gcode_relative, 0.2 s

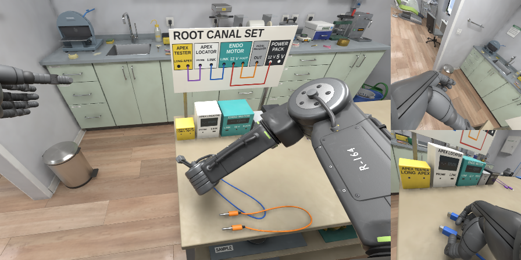R 516 -82 14, 32 27 -91, 64 -77 0, 12, tips 14 22 91, 15 56 92, 5 37 62, -8 34 56, -18 33 50. L 443 207 411, 76 -45 -47, -33 -89 32, 81, tips 13 10 103, 18 -89 104, 3 -89 105, -11 -90 102, -24 -88 86. Base. Head -7 41. Camera 137 -10 553, 74 -10 -66, -13 -99 0

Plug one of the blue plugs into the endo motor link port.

T1 G91 G1 X1.9 Y2.3 Z-5.9 A0.0 B0.0 C0.0 S9.7
T1 M100 (thumb) -0.3 0.4 0.1
T1 M100 (index) -1.0 0.2 0.0
T1 M100 (middle) -1.0 0.0 -0.8
T1 M100 (ring) 0.0 -0.3 -1.5
T1 M100 (little) 0.7 -0.2 -0.6
